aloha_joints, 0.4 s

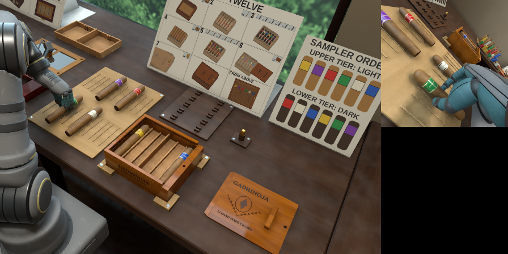R joints -31 20 21 103 -29 91 150, 338 191 18, 0 -2 -100, 0 -100 2, 8, tips 13 24 104, 13 53 105, 6 36 58. Torso joints 448. Base. Camera -89 -425 656, 63 33 -71, 53 -85 8
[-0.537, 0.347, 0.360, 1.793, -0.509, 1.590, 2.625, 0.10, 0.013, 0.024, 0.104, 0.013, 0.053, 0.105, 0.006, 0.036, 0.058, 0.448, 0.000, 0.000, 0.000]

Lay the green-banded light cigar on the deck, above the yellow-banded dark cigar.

[-0.399, 0.063, 0.292, 1.987, -0.488, 1.536, 2.396, 0.00, 0.014, 0.034, 0.102, 0.015, 0.044, 0.102, 0.006, 0.036, 0.056, 0.448, 0.000, 0.000, 0.000]
